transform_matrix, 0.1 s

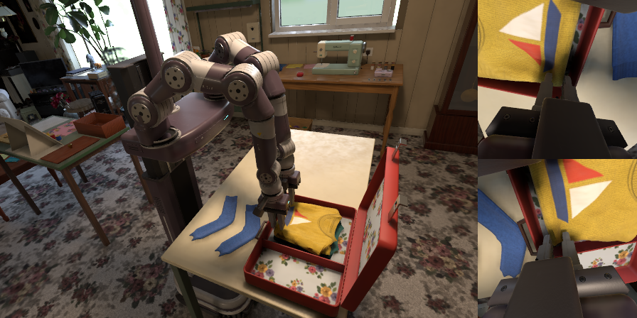R 416 -122 75, 9 2 -100, 100 0 9, 20. L 411 12 72, 7 -4 -100, -100 0 -7, 20. Base. Camera 648 -728 770, -42 73 -54, 89 44 -11
right matrix: -0.004 0.996 0.090 0.416 1.000 0.003 0.016 -0.122 0.016 0.090 -0.996 0.075; gripper: 0.020
left matrix: -0.004 -0.997 0.075 0.411 -0.999 0.001 -0.039 0.012 0.039 -0.075 -0.996 0.072; gripper: 0.020
base: 0.000 0.000 0.000

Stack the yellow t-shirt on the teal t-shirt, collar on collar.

right matrix: -0.004 0.998 0.071 0.417 1.000 0.003 0.010 -0.122 0.010 0.071 -0.997 0.102
left matrix: -0.003 -0.998 0.061 0.413 -1.000 0.002 -0.027 0.011 0.027 -0.061 -0.998 0.099
